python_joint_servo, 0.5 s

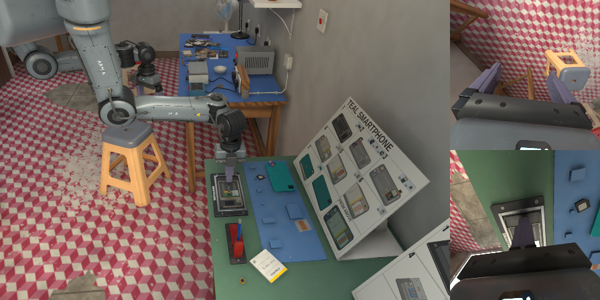R joints 5 -7 40 87 67 -81 34, 294 -471 25, 0 0 -100, 64 -77 0, 0. L joints 12 -6 -25 79 -4 -92 30, 462 38 81, 0 0 -100, 0 100 0, 94. Torso joints 608. Base. Camera -414 -901 721, 69 44 -58, 55 -83 3
right.servo_j([0.090, -0.124, 0.694, 1.514, 1.168, -1.405, 0.599])
right.gripper.move(0.000)
left.servo_j([0.210, -0.102, -0.433, 1.371, -0.078, -1.605, 0.522])
left.gripper.move(0.094)
torso.move(0.608)
base.move(0.000, 0.000, 0.000)

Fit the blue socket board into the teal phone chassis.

right.servo_j([0.064, -0.019, 0.537, 1.510, 1.237, -1.502, 0.564])
right.gripper.move(0.018)
left.servo_j([0.212, -0.101, -0.431, 1.371, -0.079, -1.605, 0.521])
